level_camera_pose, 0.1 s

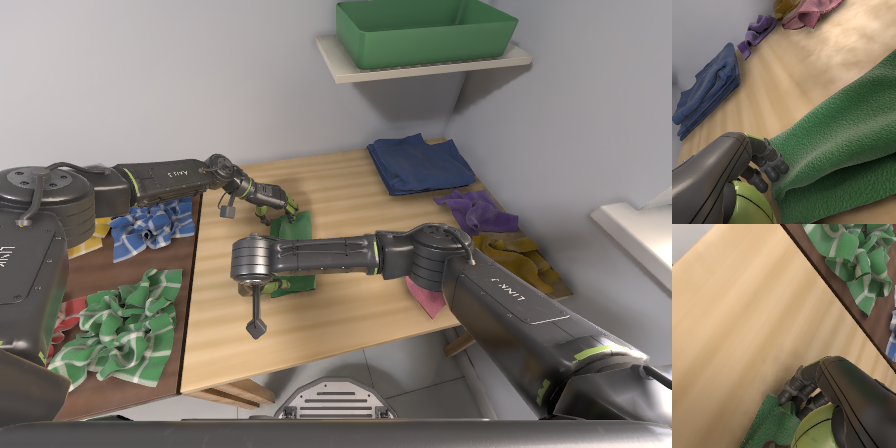R -139 580 263, 43 84 33, -90 44 3, 38, tips 15 22 125, 20 76 124, 4 75 125, -13 71 122, -27 73 109. L -167 590 472, -1 100 4, -98 0 -21, 50, tips 15 -17 124, 21 -83 123, 5 -82 124, -12 -77 121, -28 -78 109. Base. Head 0 52. Camera 1393, 0 79 62, 100 0 0
R465645316543584533410544503038t500500500i500500500m500500500r500500500l500500500 L458647368499600504402500479050t500500500i500500500m500500500r500500500l500500500 B500500500 E500500

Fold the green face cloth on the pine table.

R465645316543584533410544503036t500501500i500499501m501499501 L457648368499600504402500479045t500501500i500506502m499504501
